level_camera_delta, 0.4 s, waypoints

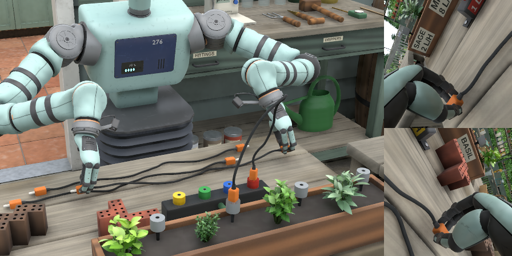R -239 646 1063, -28 95 -13, 34 -3 -94, 11, tips 13 25 104, 20 49 105, 6 49 105. L 245 648 1269, 23 97 9, -40 1 92, 11, tips 12 -26 105, 20 -49 106, 5 -50 105. Camera 684, 0 42 91, 100 -1 0

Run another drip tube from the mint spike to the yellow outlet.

R526432484494522456489t502515495i498492497m499493497 L506427459468481530489t502484495i498509497m500506497
